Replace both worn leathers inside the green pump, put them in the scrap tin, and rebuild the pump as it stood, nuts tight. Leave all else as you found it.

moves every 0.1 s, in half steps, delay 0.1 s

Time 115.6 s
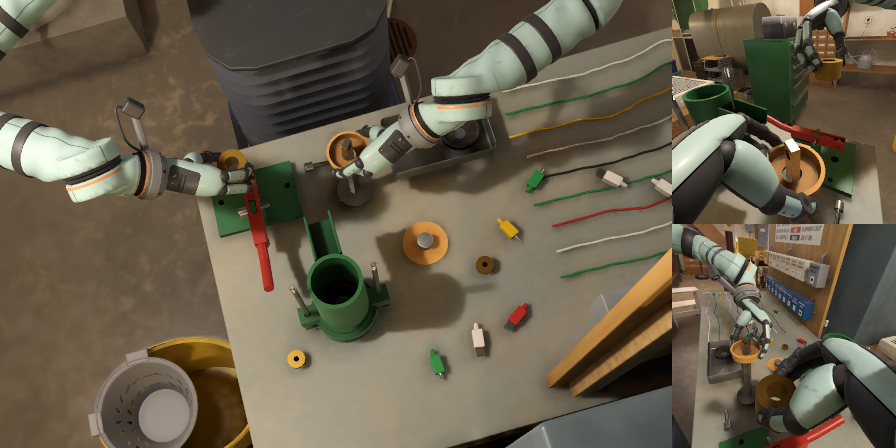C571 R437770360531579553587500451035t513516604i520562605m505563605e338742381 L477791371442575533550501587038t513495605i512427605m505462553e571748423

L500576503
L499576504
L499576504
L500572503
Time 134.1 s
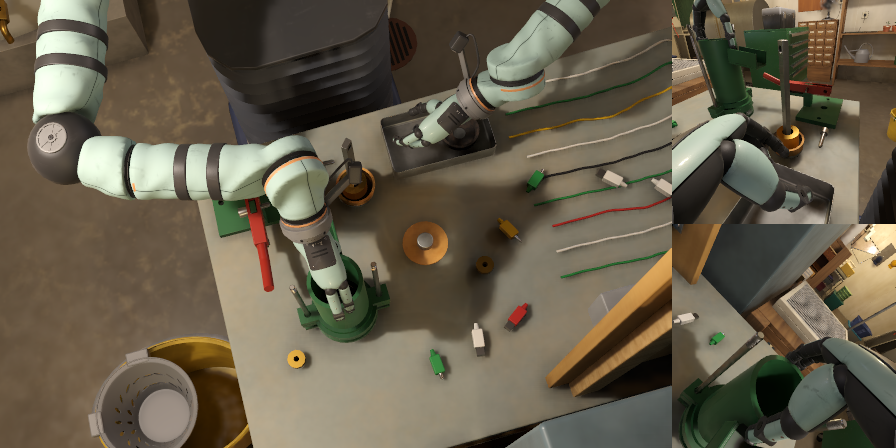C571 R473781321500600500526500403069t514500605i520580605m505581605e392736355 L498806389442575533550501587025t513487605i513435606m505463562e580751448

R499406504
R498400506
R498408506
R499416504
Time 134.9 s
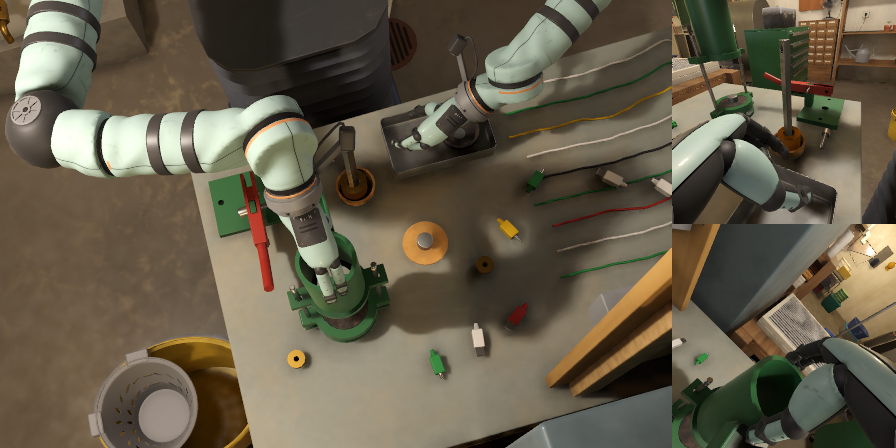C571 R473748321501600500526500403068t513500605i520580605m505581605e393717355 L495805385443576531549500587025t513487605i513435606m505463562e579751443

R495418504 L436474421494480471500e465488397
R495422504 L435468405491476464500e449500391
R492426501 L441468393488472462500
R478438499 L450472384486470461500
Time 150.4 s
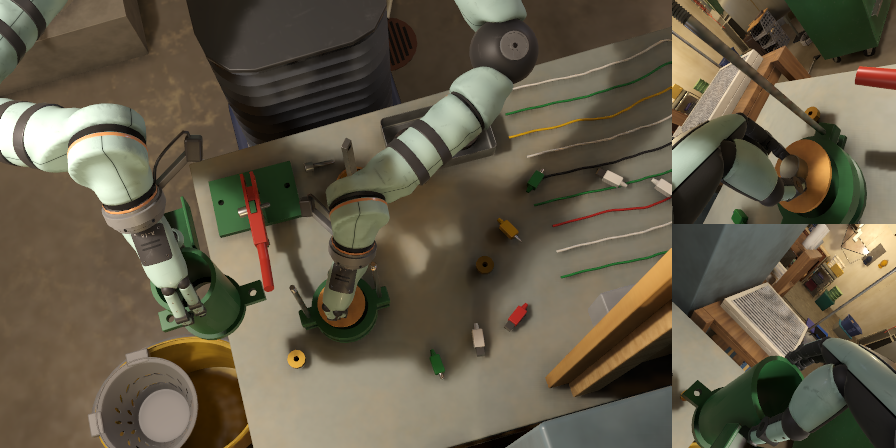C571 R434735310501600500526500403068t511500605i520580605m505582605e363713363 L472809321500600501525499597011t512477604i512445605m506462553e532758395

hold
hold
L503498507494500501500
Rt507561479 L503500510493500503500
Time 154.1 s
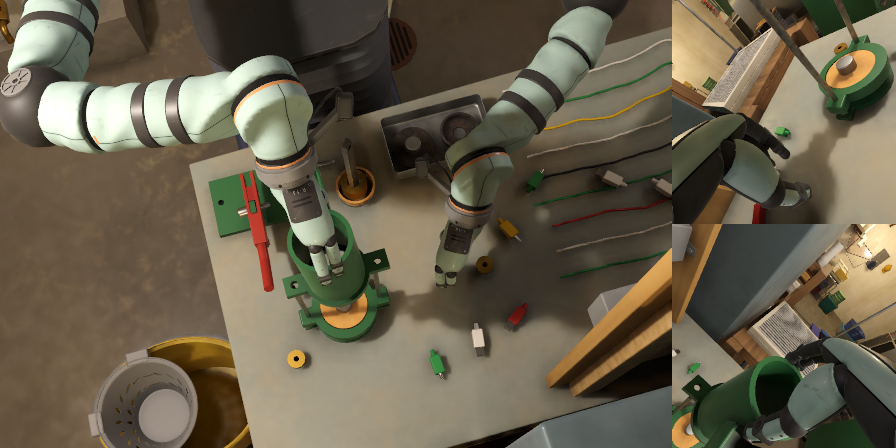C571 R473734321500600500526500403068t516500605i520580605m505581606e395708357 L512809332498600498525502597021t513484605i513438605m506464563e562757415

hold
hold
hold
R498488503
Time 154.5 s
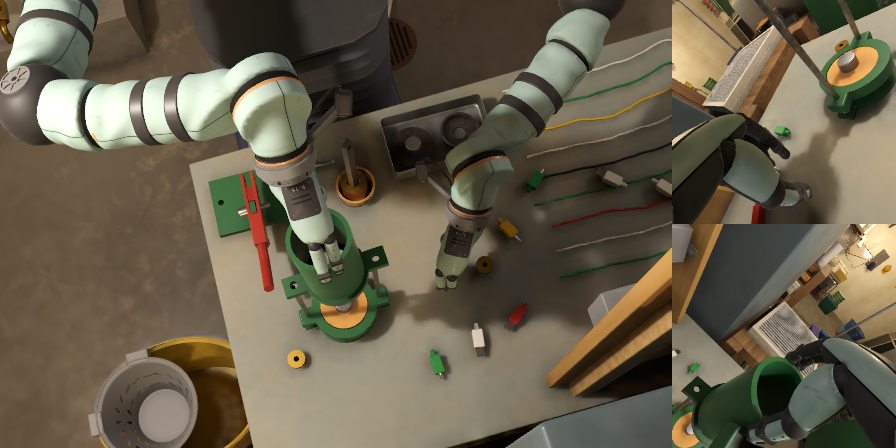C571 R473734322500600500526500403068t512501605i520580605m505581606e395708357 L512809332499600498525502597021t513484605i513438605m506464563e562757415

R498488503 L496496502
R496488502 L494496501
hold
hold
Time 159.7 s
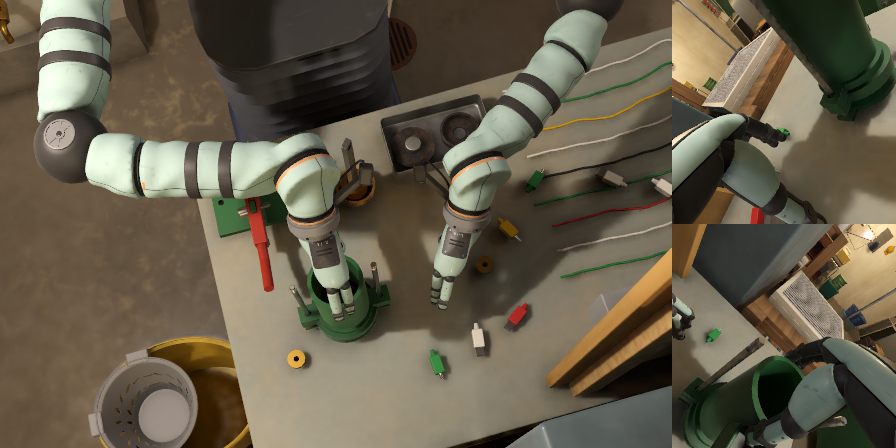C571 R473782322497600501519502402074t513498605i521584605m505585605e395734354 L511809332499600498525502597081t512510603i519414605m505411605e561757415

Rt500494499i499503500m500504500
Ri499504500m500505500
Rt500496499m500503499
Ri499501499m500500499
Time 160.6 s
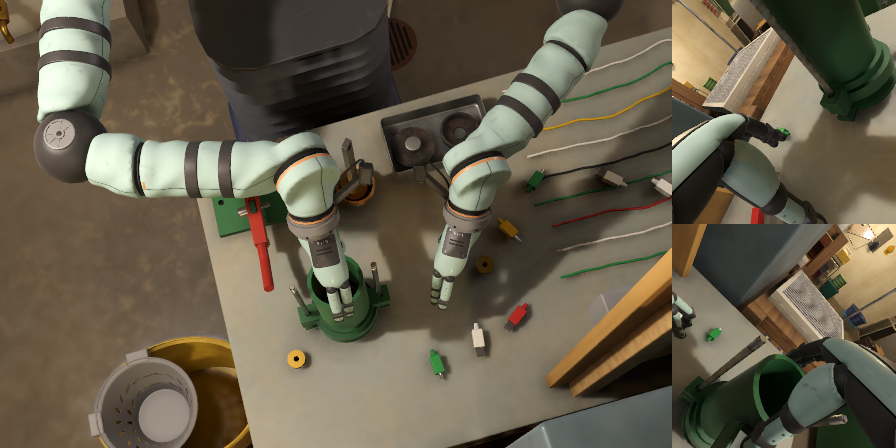C571 R473782322497600501519502402081t513491604i520589604m505588605e395734354 L511809332499600498525502597081t512510603i519414605m505411605e561757415

R499464502i500498501 L496480529t500485501i501509500m500511500
R492444504498496499500t499504501i500497501m500495500 L498466552t500484501i501510500m500513500
R477432508497486500500t499510501m500489500 L499452578t500487500i500506499m500513500
R456432513495472504500t500512500i500499500m500488500 L499446585t500486500i500507499m500512500
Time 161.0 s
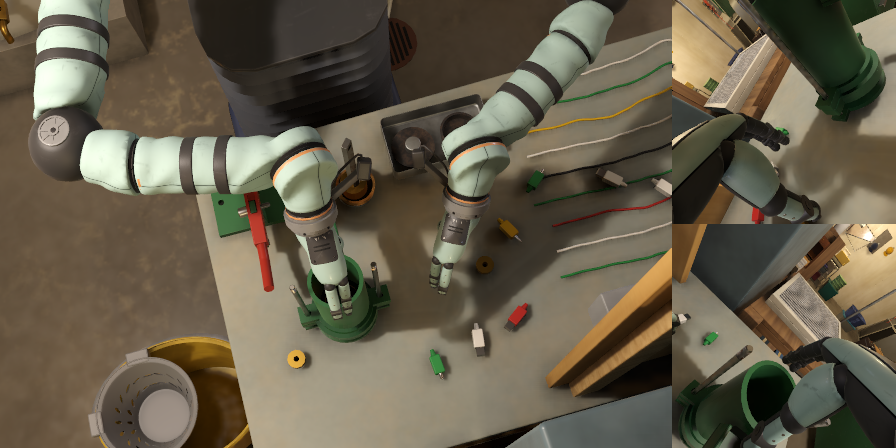C571 R471772322497600500523501403078t513494605i520586605m505584605e392728354 L511803342499600497525503597058t513494604i520424606m505424605e567754421

R439442521491456506500t500512500m500488500 L495450577498502499500t500487500i500510499m500512500
R427458527488446506500t500509500m500488500 L493456559493512495500t500494500i500511500m500512500
R421476532488442506500t500512500m500488500 L496462537482524490500t500496500i500512500m500507500
R424496539490442508500t500505500i500495501m500499500 L498466523473534486500t500497500i500505500m500505500
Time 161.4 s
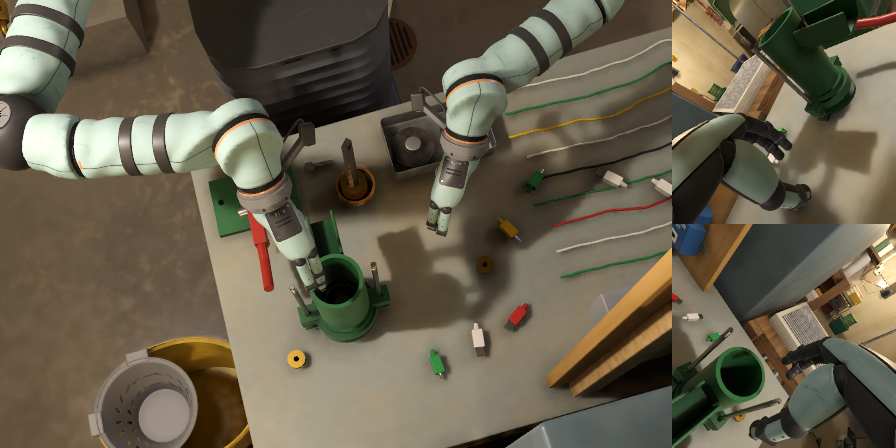C571 R459763327495599491553495415060t513506605i520586605m505571605e371726358 L511795354501600492531507595036t513484604i520434605m505436605e574749430

R431514547490442508500t501523496i499484502m500492498 L497468518468540483500i500505500m500503500
R438530549490440508500t500500499i500495500m500496500 L494470515465544483500t500499500i500501500m500502500
R449546552490440508500t500502500i500494499 L488470516465544483500t501494499i499505499m500504499
R460558550490442508500i501494499 L483470520465542483500t500499500i500501500m500501500
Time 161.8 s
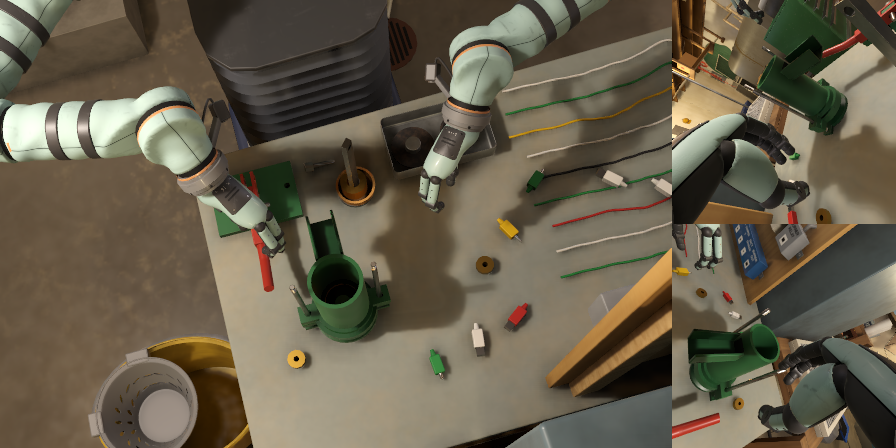C571 R444769338496598479587493452041t513517604i519577606m505563605e352731368 L510787357507593463563524573028t513481604i520440605m505440605e578747437

R471566548488442506500i501490500 L480470525465542483500
R479572547489440505500i500488500 L476472527465542483500
R487574542491442506500t501519496m500491498 L473472532465542483500
R495576538490444508500t499500500i500499500m501500500 L470474535465542483500t500501500
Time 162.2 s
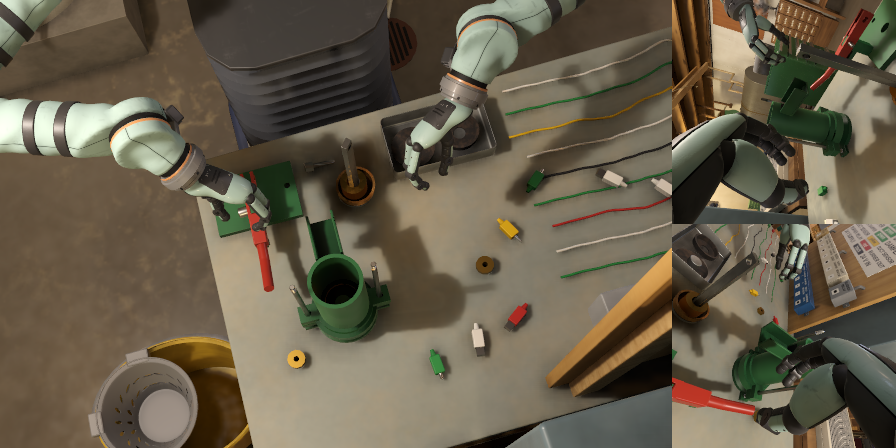C571 R439785347503595470600495495033t513518604i520565605m505562605e343737375 L504781362503578438586530542027t513480604i520441605m505441605e580744444

R501578533490448508500t500502500i500498500m500499500 L466476537465544483500
R504574525492458504500t500491501m500505501 L463478542465544483500
R503560517496476502500 L461482546465542483500
R502540511497490500500 L458486546465542483500
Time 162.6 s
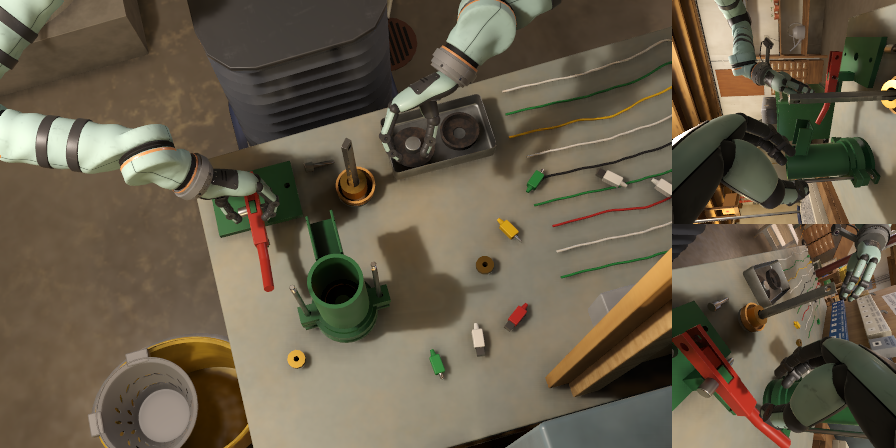C571 R440801352509594467597499525033t513517604i520563605m505562605e344746375 L496776370489560420597523504028t513481604i520441605m505441605e582740447

R501516506 L457490548465544483500
L455498547465544483500
L454508541467542484500
L456514528473534486500
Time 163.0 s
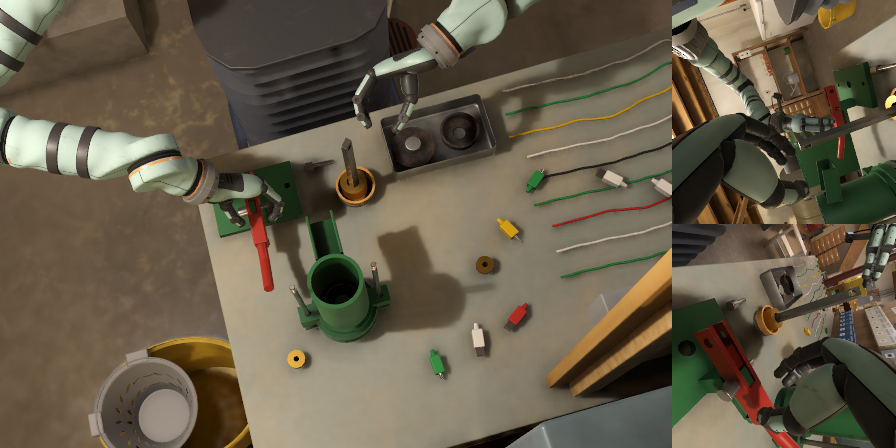C571 R440803353510594466597499526035t513516604i520563605m505563605e344747376 L486775380468540414595507468028t513481604i520441605m505441605e582739445

L465518507484522491500
L476518496492512494500
L489508495497506498500
L497500500
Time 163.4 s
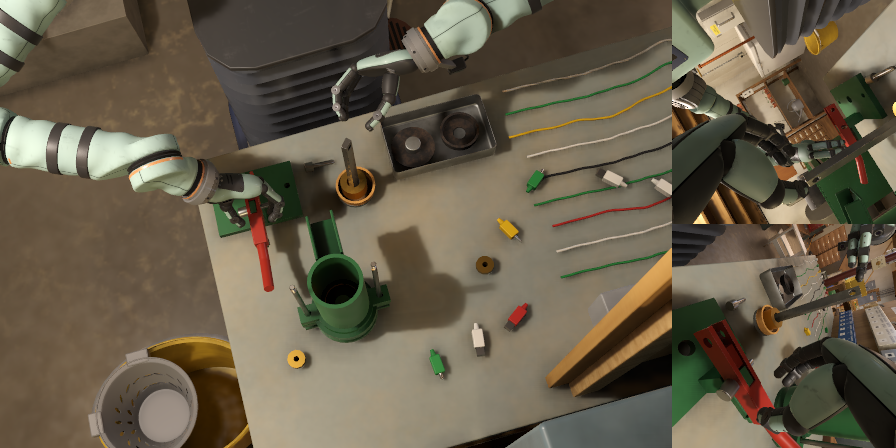C571 R440803352510594466597499526035t513516604i520563605m505563605e344747376 L480779380460534415590500457028t513481604i520441605m505441605e580741440

hold
hold
hold
hold
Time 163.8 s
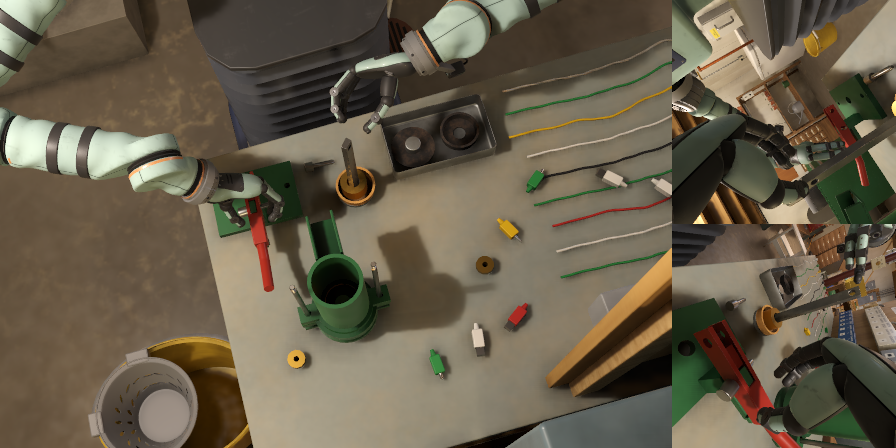C571 R440803353510594466597499526035t513516604i520563605m505563605e344747376 L480779380460534415590500457028t513481604i520441605m505441605e580740439

R501498498 L502498501
L502498501
L502498501
hold
hold
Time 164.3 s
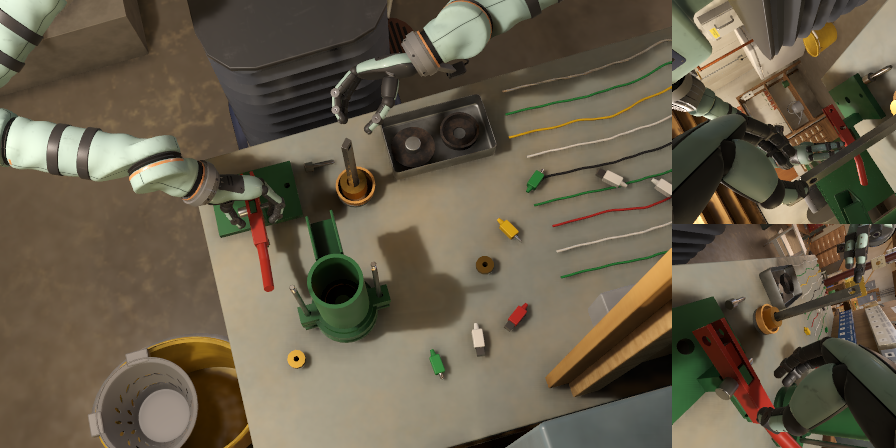C571 R440803352510594466597499526035t513516604i520563605m505563605e345747375 L481779380460534415590500457028t513481604i520441605m505441605e580740440

L492510487500502500500
L485524472500506500500t500498500i500503500m500502500
L485526470t500495500i500505500m500504500
L487522474500502500500i500505500m500505500
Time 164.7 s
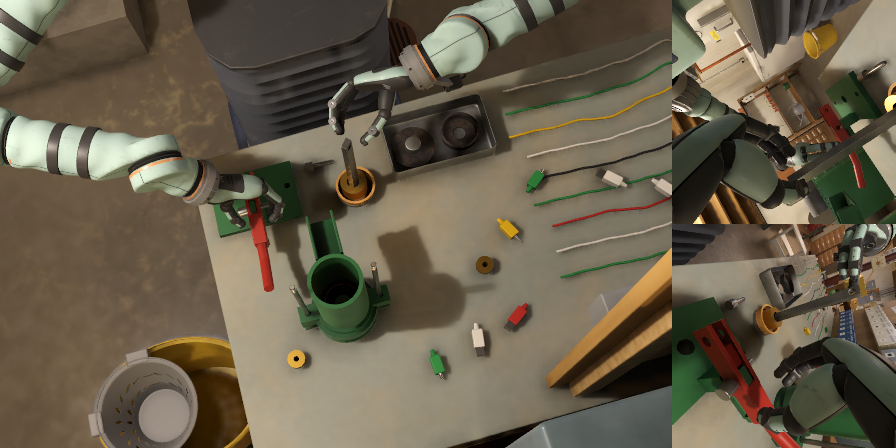C571 R440803352510594466597499526035t513516604i520563605m505563605e345747375 L478783375457534416589500455024t513479604i520443605m505442605e577743434

L492512484t500496500i500505500m500505500
L498502496t500496500i500505500m500505500
Li500505500m500505500
Lt500496500i500506500m500505500
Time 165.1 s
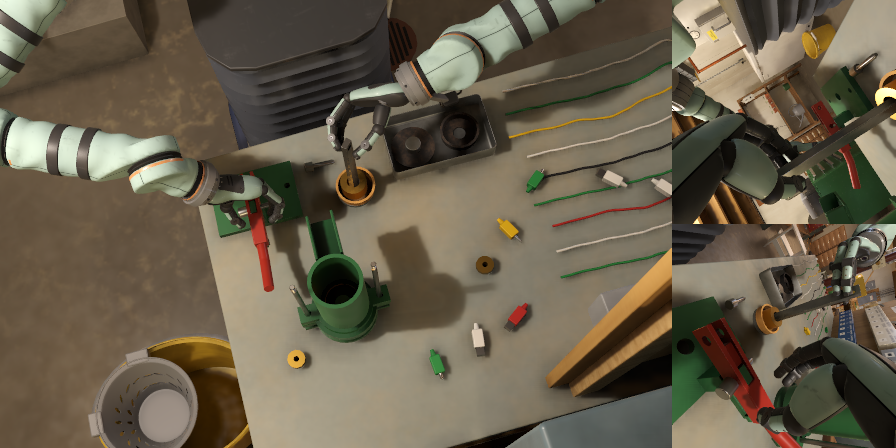C571 R440803352510594466597499526035t513516604i520563605m505563605e345747375 L477785372457534416589500454013t513475604i520449606m505448605e576744432

L499498502t500496500i500506500m500505500
Lt500496500i500506500m500505500
Lt500496500i500501499m500505500
Lt501492498i499506498m500504498
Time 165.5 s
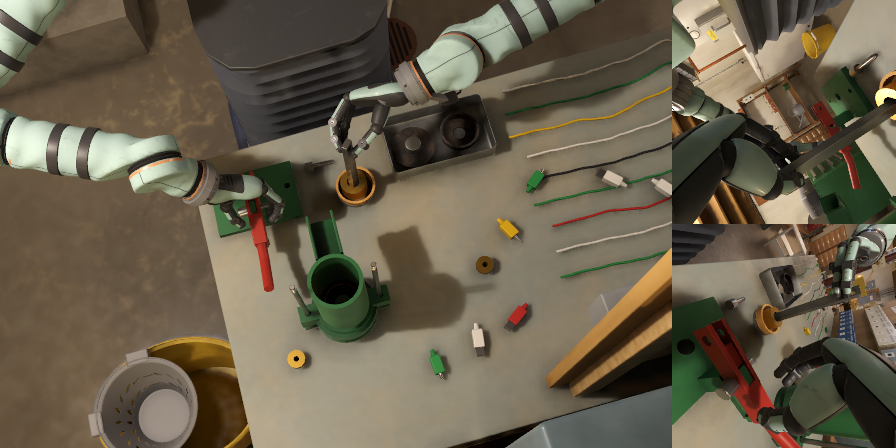C571 R440803352510594466597499526035t513516604i520563605m505563605e345747375 L477785372457534416589500455006t513472605i521453606m505453606e576744432

Lt503473487i496514493m499512493
Lt506459473i494523488m498519486
Lt508457468i494525486m498522485
Lt508458468i494526485m498523484
hold
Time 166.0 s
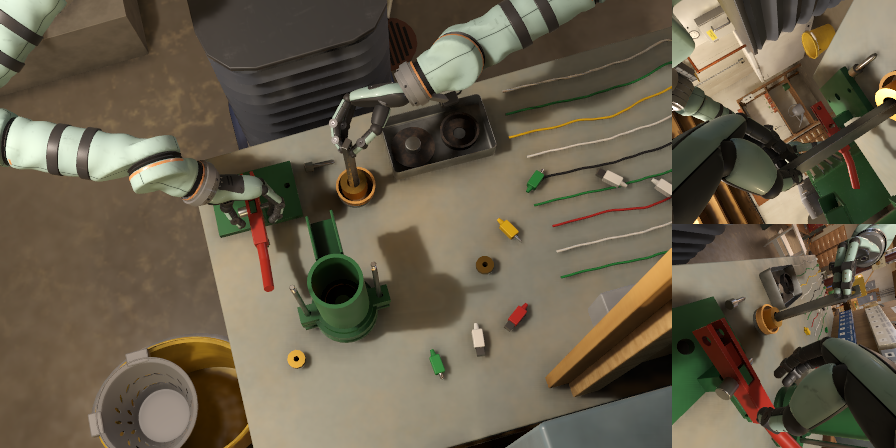C571 R440803352510594466597499526035t513516604i520563605m505563605e345747375 L477785372457534416589500455002t513468604i520454605m505454605e576744431

hold
L499498504i493526485
hold
hold
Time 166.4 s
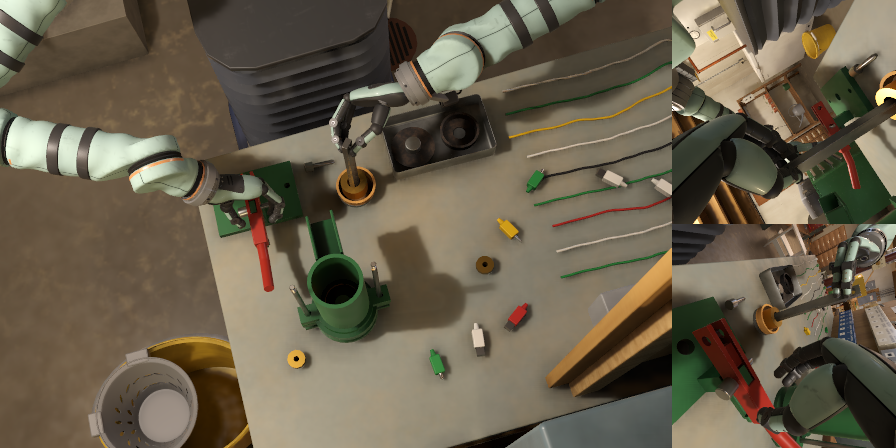C571 R440803352510594466597499526035t513516604i520563605m505563605e345747375 L477785373457534416589500455002t513468604i520454606m505454605e576744432

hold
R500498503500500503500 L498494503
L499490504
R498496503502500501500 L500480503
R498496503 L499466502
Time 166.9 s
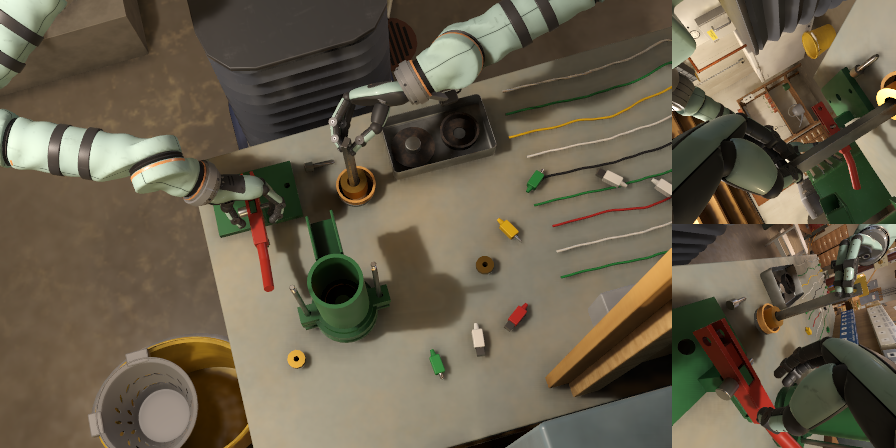C571 R440803352509594467597500526035t513516604i520563605m505563605e345747375 L477784373457534416589500455001t515468603i520453606m505455604e576743432

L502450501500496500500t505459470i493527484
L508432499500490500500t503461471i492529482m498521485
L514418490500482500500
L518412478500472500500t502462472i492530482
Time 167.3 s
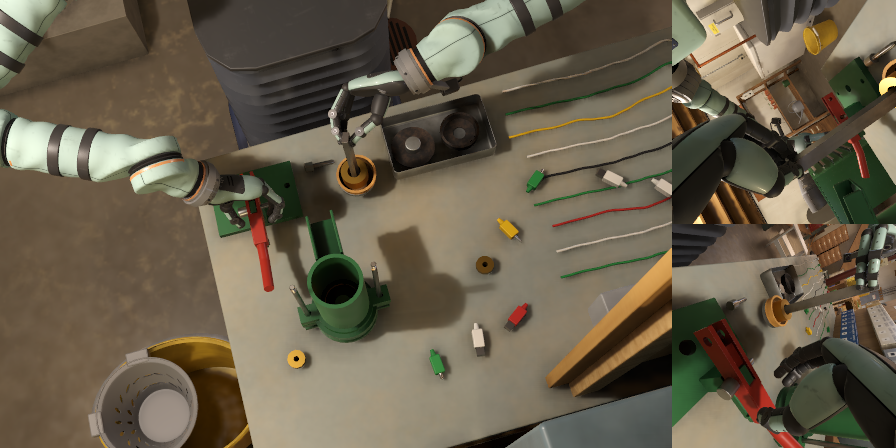C571 R440803352509594467597500526035t513516604i520563605m505563605e345747375 L478773372462535414591500459000t517466602i521451607m505455605e578735433

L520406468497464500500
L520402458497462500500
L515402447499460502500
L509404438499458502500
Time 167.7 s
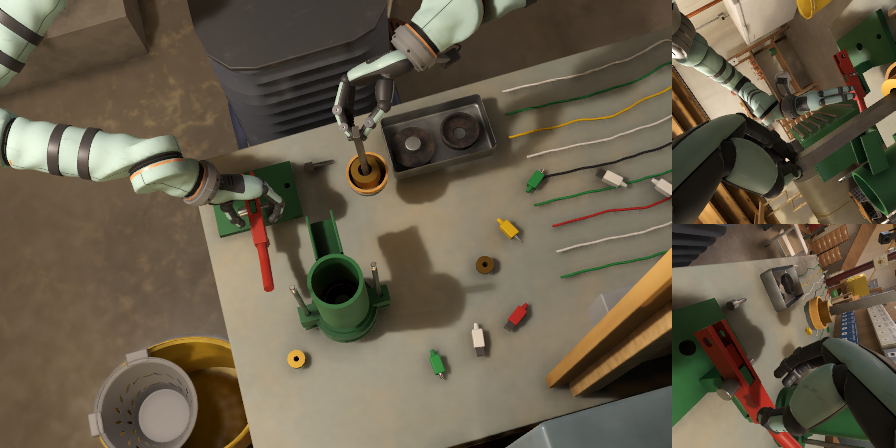C571 R440803352508594467597500526035t513516604i520563605m505563605e345747375 L484751361489535407599500489000t516466602i521452606m505455605e577727430

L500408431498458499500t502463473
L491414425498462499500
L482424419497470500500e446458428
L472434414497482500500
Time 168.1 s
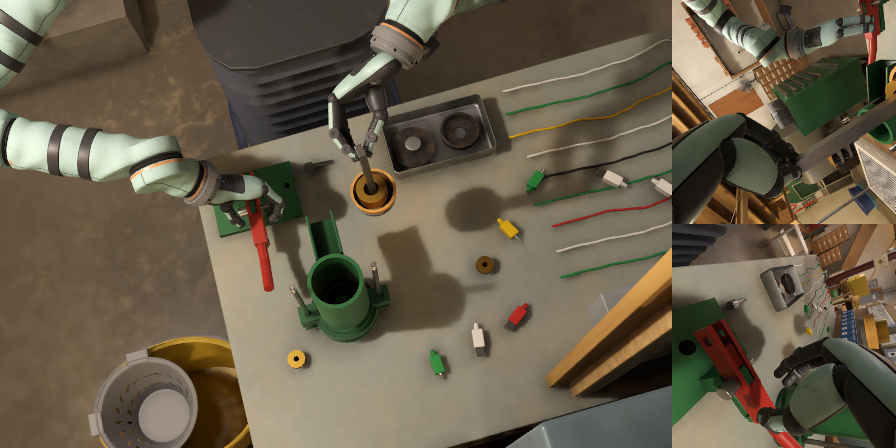C571 R440803352508594467597500526035t513516604i520563605m505563605e345747375 L484735347513535407599500514000t515466602i521452606m505454605e567717416

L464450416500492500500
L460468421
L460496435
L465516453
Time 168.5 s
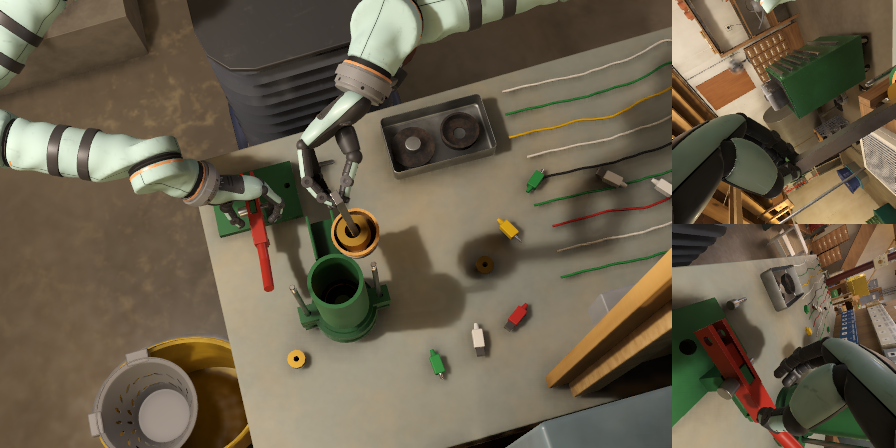C571 R440803352509594467597500526035t513516604i520563605m505563605e345747375 L476727328518535408598500520000t514466602i521452606m505454605e555714404

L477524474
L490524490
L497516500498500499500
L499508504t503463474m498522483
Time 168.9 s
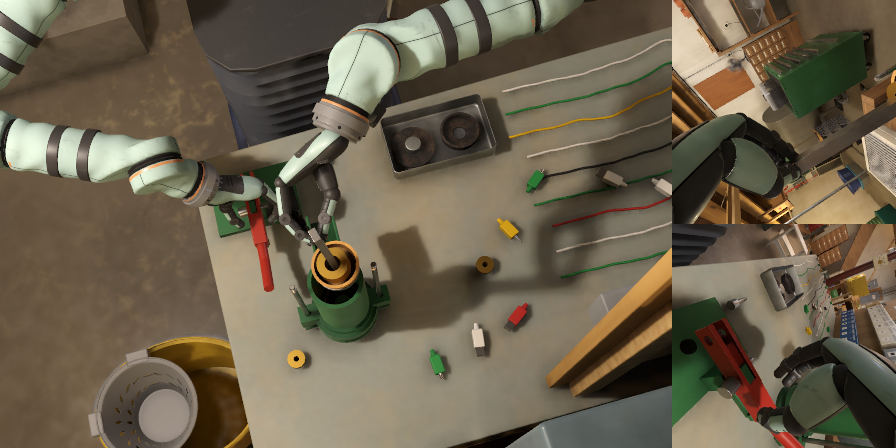C571 R440803352509594467597500526035t513516604i520563605m505563605e345747375 L472733322518534408598500520000t514466602i521452606m505454605e552719400

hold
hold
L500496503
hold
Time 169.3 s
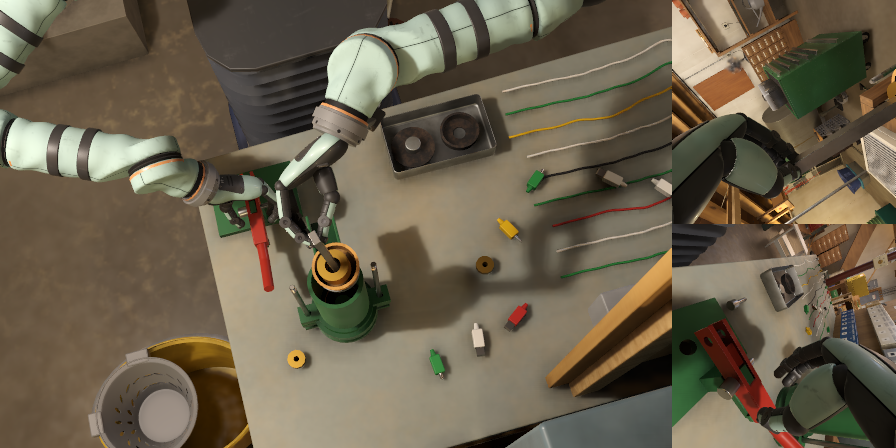C571 R440803352509594467597500526035t513516604i520563605m505563605e345747375 L472734322519534408598500520000t514466603i521452606m505454605e552720400

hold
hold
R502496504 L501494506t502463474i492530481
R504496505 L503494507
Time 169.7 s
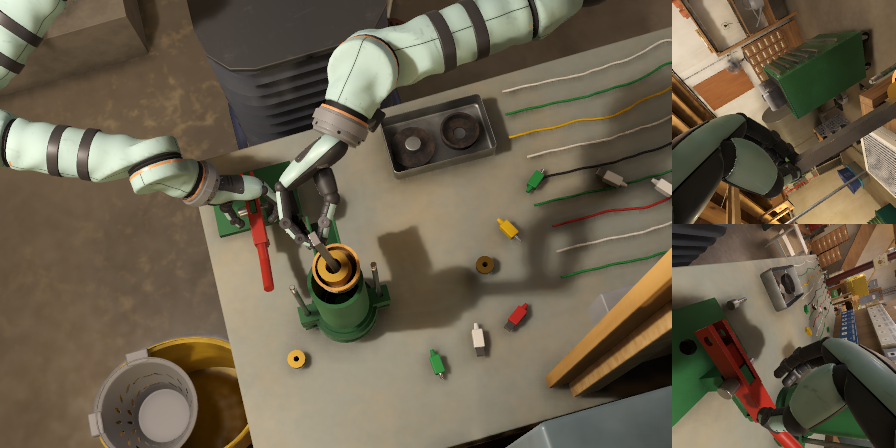C571 R440803352509594467597500526035t513516604i520563605m505563605e345747375 L472734322518534408598500520000t514466603i521452606m505454605e552720400

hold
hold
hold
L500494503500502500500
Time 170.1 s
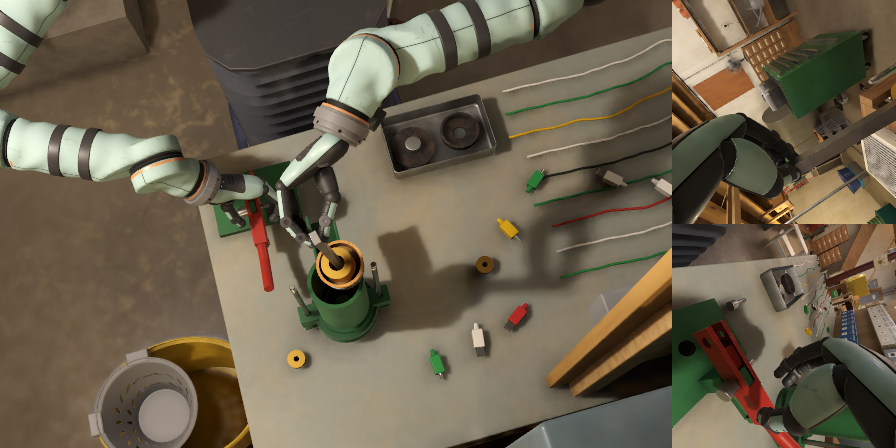C571 R440803352509594467597500526035t513516604i520563605m505563605e345747375 L472734323518534408598500520000t513466603i520452606m505454605e552720400

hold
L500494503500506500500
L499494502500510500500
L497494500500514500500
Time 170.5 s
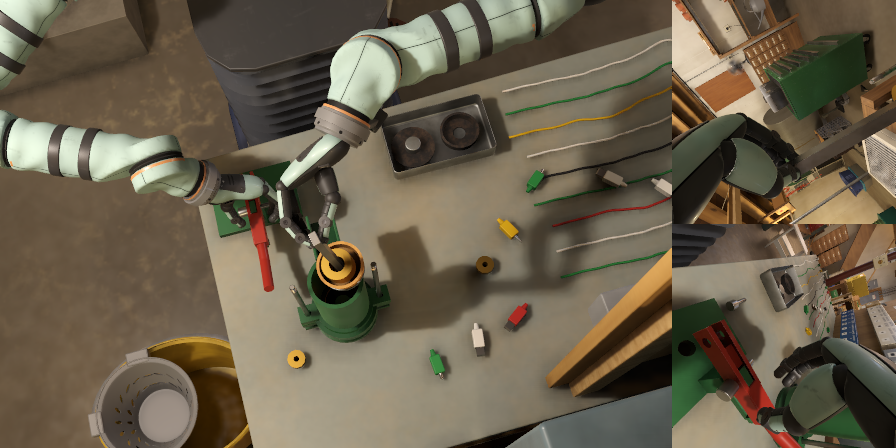C571 R440803352509594467597500526035t513516604i520563605m505563605e345747375 L472734322515534407599500516000t513466603i520452606m505454605e553719401

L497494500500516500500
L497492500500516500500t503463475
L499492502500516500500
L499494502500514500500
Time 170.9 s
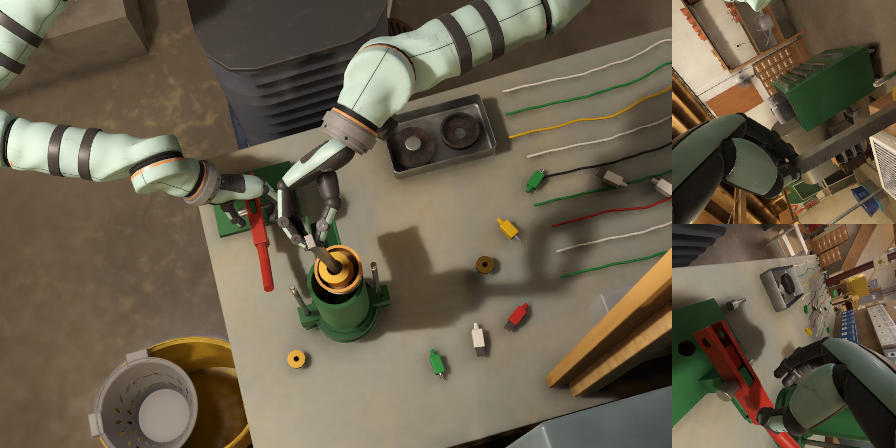C571 R440803352509594467597500526035t513516604i520563605m505563605e345747375 L471734321504534406600500505000t513467603i520453606m505455605e554717402

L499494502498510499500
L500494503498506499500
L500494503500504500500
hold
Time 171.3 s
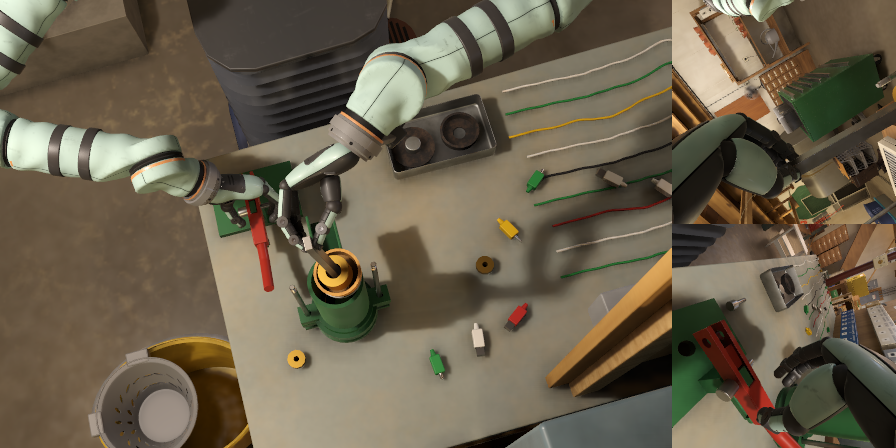C571 R440803352509594467597500526035t513516604i520563605m505563605e345747375 L470733321498534406600500497000t513467603i520453606m505455605e554715403

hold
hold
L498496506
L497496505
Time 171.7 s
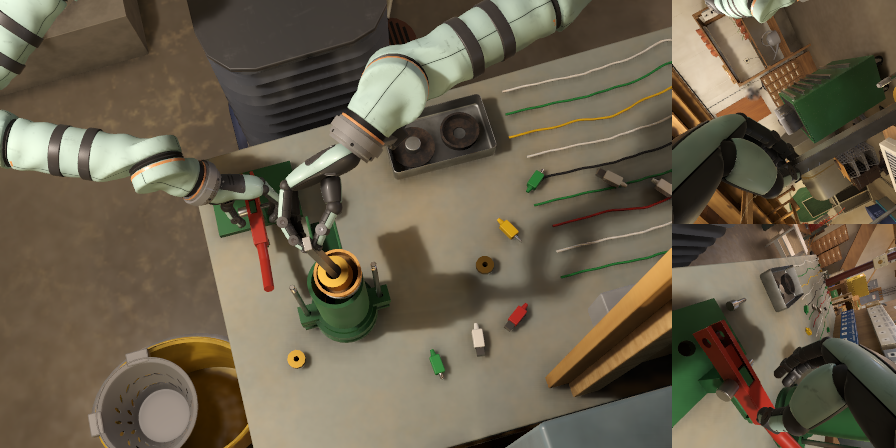C571 R440803352509594467597500526035t513516604i520563605m505563605e345747375 L470734321497534406600500497000t513467603i520453606m505455605e554715402

L495498504
L493500503500498500500
L492506501500496500500
L493510503498496499500
